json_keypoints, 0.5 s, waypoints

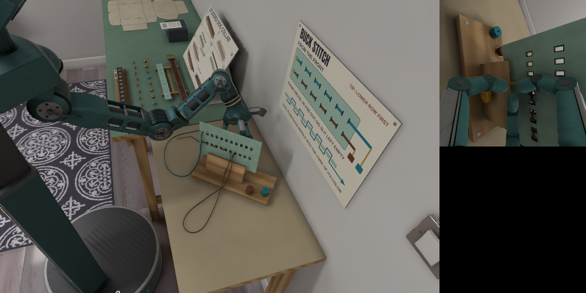R 417 -429 125, -63 -54 -56, -77 37 51, 16, tips 0 -16 136, 15 8 136, -14 8 137. Base. Camera -194 -753 889, 56 37 -74, 59 -81 4
{"arm": {"points": [492.7, -364.5, 192.1, 431.3, -435.6, 115.3, 403.1, -422.1, 133.9], "thumb": [0.0, -16.2, 136.4], "index": [14.5, 8.4, 136.3], "middle": [-14.3, 8.2, 136.9]}, "base": [0.0, 0.0, 0.000]}

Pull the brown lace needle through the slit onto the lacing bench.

{"arm": {"points": [477.4, -374.6, 187.0, 420.1, -447.4, 108.6, 390.8, -433.7, 125.9], "thumb": [0.0, -15.9, 136.7], "index": [15.0, 9.3, 136.8], "middle": [-14.0, 8.0, 136.4]}}
